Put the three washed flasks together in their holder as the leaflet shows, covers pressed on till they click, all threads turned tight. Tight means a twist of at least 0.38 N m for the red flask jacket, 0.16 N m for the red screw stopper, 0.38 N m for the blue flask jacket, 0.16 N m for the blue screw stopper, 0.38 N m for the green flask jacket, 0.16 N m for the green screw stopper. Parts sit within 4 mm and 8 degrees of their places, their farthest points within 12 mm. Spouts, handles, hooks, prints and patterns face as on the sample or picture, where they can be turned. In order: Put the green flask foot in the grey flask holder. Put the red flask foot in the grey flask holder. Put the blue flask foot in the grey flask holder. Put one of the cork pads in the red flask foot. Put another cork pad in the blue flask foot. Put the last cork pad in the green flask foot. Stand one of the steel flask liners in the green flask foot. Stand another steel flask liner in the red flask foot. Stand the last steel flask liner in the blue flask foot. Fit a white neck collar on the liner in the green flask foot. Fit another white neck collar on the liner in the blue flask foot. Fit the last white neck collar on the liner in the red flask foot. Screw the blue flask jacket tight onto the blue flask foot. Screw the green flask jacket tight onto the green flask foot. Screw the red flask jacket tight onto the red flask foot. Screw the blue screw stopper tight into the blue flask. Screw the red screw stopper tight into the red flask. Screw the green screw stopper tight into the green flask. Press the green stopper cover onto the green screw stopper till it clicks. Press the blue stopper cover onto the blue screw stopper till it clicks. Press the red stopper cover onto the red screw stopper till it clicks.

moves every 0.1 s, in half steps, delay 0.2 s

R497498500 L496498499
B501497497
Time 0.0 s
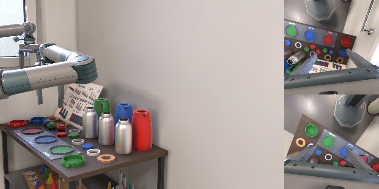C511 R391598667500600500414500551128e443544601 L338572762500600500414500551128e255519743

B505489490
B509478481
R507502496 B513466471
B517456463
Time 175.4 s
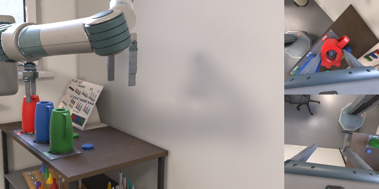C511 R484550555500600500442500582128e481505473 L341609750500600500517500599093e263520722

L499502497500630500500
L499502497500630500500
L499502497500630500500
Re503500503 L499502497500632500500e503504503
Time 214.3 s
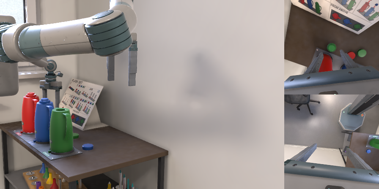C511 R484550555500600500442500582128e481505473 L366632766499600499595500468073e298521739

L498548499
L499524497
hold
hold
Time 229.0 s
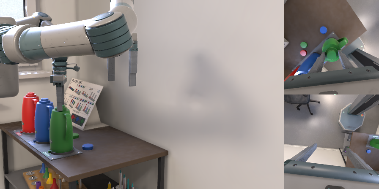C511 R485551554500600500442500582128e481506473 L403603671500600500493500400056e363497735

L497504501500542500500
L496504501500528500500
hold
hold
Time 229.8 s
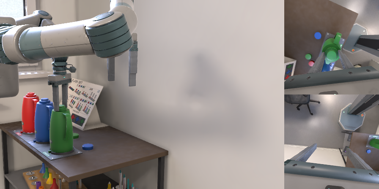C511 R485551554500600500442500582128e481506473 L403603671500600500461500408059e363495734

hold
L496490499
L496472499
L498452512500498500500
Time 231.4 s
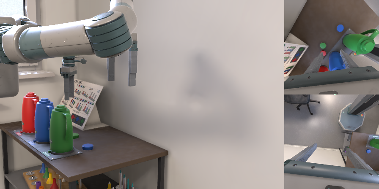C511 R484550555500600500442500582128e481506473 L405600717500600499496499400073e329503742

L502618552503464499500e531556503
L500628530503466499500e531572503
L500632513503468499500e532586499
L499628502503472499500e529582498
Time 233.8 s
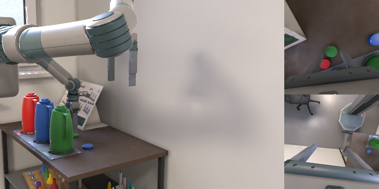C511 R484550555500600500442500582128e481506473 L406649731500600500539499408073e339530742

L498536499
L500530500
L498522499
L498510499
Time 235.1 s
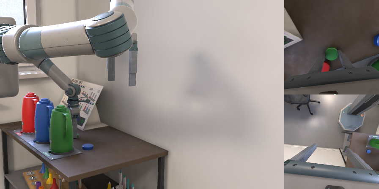C511 R484550555500600500442500582128e481506473 L406657731500600500539500408056e341535741

L498472499500500500490
L498448499e492470505
L499424497e486452508
L499402491
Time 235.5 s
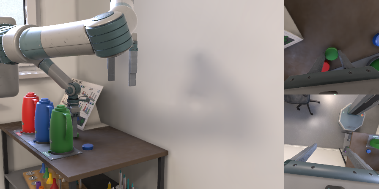C511 R484551555500600500442500582128e481506473 L406653731500600501539501408056e340533741

L496388482
L496380469
L496382454
L496386441
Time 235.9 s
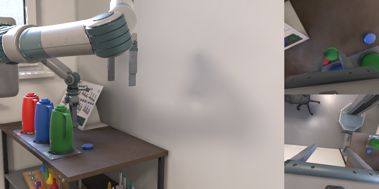C511 R484551555500600500442500582128e481506473 L406635729500600501539500408056e335523743

L496392430e491448501
L493400421e503450499
L494408413e511452498
L492414405e523458496
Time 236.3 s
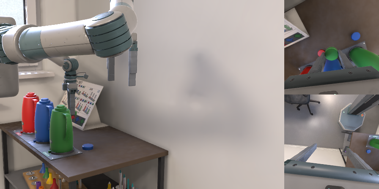C511 R484550555500600500442500582128e481506473 L406616718501600501539501408056e332513743

L493418402e527460495
L493422397e536460494
L492426395e546460491
L492428395e553458490
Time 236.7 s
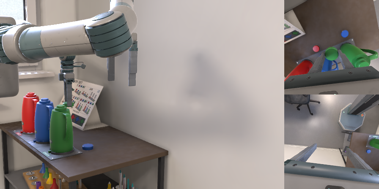C511 R484551555500600500442500582128e481507474 L405602701500600501539501408056e336506742

L491434390e562458487
L492450393e573462482
L492474399
L493500421
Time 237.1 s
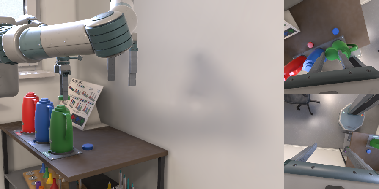C511 R484551555500600500442500582128e481506473 L404590682500600501539501408056e346499740

L493522449
L494526475
L496518492498500499500
hold
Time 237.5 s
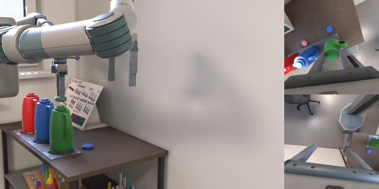C511 R485551554500600500442500582128e481506474 L403592671500600501539501408056e357499737

hold
hold
hold
hold
hold
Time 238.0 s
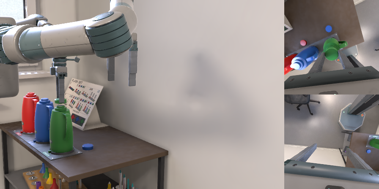C511 R484551555500600500442500582128e481506473 L403593671500600500539500408056e357500737

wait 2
L497510501
L497520501
L497528501
L497526501
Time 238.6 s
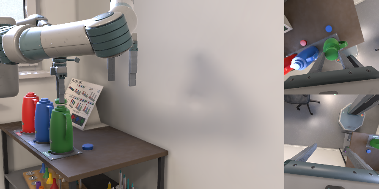C511 R484551555500600500442500582128e481506473 L403594671500600500539500408056e357501737

L496524501
L496522499
L496522499
L498522499
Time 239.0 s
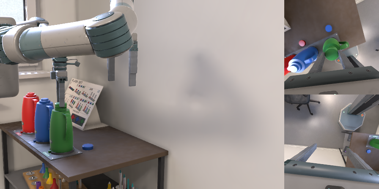C511 R484551555500600500442500582128e481506473 L403599671500600500539500408056e358504738

L497524501
hold
hold
hold
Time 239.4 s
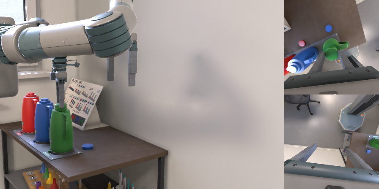C511 R484551554500600500442500582128e481506474 L403599671500600501539500408057e358505738

hold
L497506501
L497496501
L497494501500494500500
L497494503500490500500
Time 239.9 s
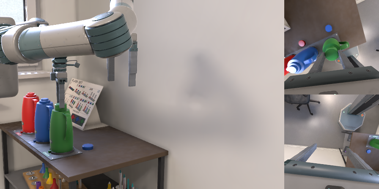C511 R484551554500600500442500582128e481506474 L403599671500600500539500408056e358505738

L496494501500490500500
hold
hold
L498494499
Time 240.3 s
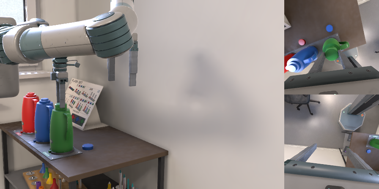C511 R485550555500600500442500582128e481506473 L403599672500600500544500410056e357505738

hold
L498494499500500500517
hold
hold
hold
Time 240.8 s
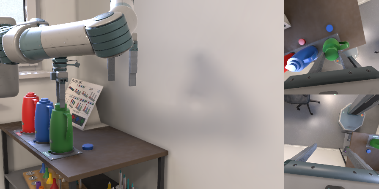C511 R485550555500600500442500582128e481506473 L403599671500600500544500410073e357504738

L497498501
L501484503
L510472508
L536482517e508482496
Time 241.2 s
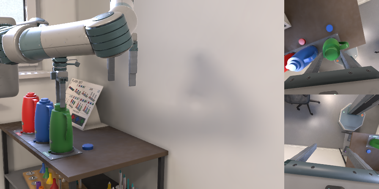C511 R485551555500600500442500582128e481506473 L403598672500600500544500410073e357504738

L563506532e522496493
L587536542e538518490
L600556547e546536489
L598576546e554548486
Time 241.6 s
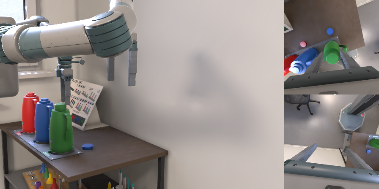C511 R484551554500600500442500582128e481506473 L412598676499600500544500410073e360503737

L589592543
L569608534
L551620525501500496500
L532630516
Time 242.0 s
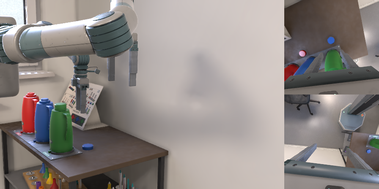C511 R485551555500600500442500582128e481506473 L429613683498600500544500410073e369512734

L517634511e527586484
L507628505e523580483
L499614502e520574482
L498588499e512560485
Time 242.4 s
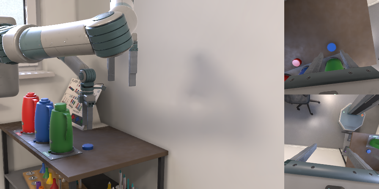C511 R485551555500600500442500582128e481506473 L433636686499600500544500410073e375527731

L498564499e509544488
L498536499
hold
hold
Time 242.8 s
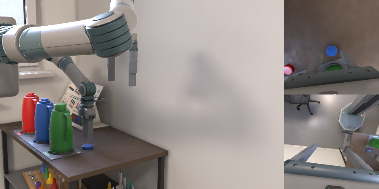C511 R484551555500600500442500582128e481506473 L434649686500600500544500410073e377535729

hold
L496510501
L496522501
L496534501
L497536501
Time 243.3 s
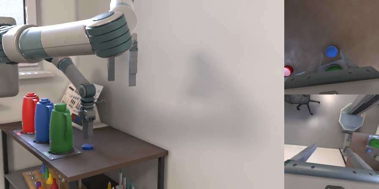C511 R484551554500600500442500582128e481506473 L434650686500600500544500410073e377537729

L498530499
L498522499
L498512499
hold
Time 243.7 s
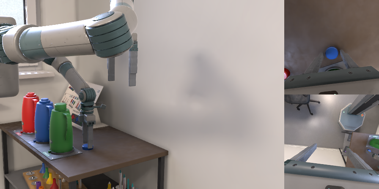C511 R485551555500600500442500582128e481506473 L433656686500600500544500410073e377541728

hold
hold
L497498501500500500460
L497498501500500500460
L497498501500500500460
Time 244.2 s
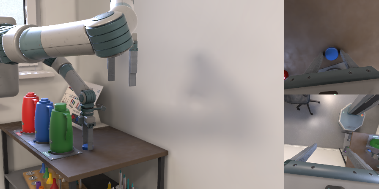C511 R485551555500600500442500582128e481506473 L433657686500600500544500410073e377541727

L498498499500500500490
L498496499500500500490
L498480499500500500490
L497460501
L496432501
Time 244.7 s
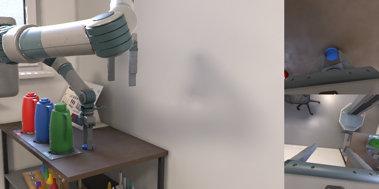C511 R485551555500600500442500582128e481506473 L433657686500600500544500410056e377541727

L493408502498498499500
L483388506e477428523
L472378511e467416526
L455378518500498500500
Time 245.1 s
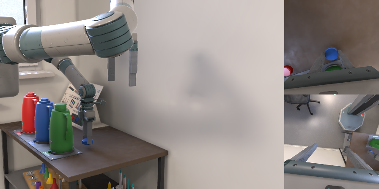C511 R485551555500600500442500582128e481506473 L433645686500600500544500410056e374532731

L441382521
L428390527499496502500
L418398532499496502500
L410406535
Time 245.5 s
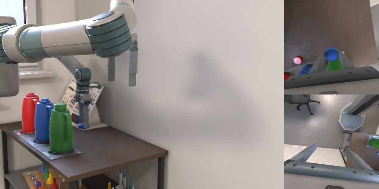C511 R485551554500600500442500582128e481506473 L426624689501600500545500411056e363517737

L403412537499496502500
L400418540
L396422541e370460512
L395426543499498502500e366466504
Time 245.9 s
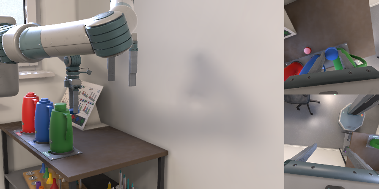C511 R484551555500600500442500582128e481506473 L410607695501600500547499412056e342509742

L393428542499496502500
L391432543
L389442542
L396464541501498503500
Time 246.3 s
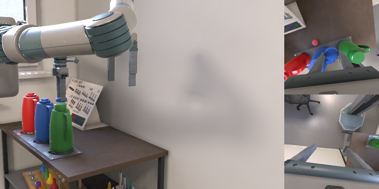C511 R484550555500600500442500582128e481506473 L392594702501600499549499413056e316504742

L406490536
L435514527
L460528515
L483524506
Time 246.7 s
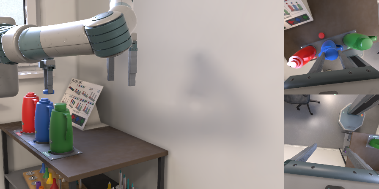C511 R484550555500600500442500582128e481506473 L375589709500600500550499413056e294509738

hold
hold
L497500497
hold
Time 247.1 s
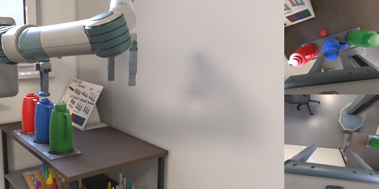C511 R484551555500600500442500582128e481506474 L372593711500600500550500413056e293510737

L499502497
L500510500
L500520500501498498500
L498526499
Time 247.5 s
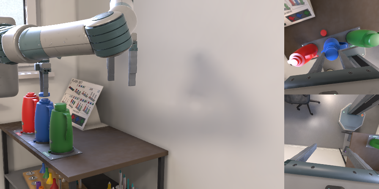C511 R484550555500600500442500582128e481506474 L372593711500600500550500413056e293510737

L499526497
L499522497
L498522499e512500502
L498520499e512496502
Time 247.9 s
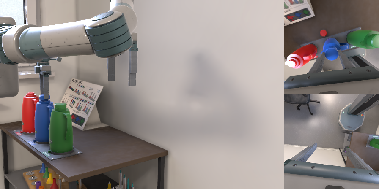C511 R484550555500600500442500582128e481506474 L372598711500600500551500414056e293512738

L498522499e508502503
L498524499e508504503
hold
hold
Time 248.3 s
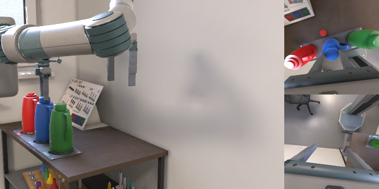C511 R484550554500600500442500582128e481506474 L372599710500600501551500414056e294511738

hold
hold
L498506499
L498496499
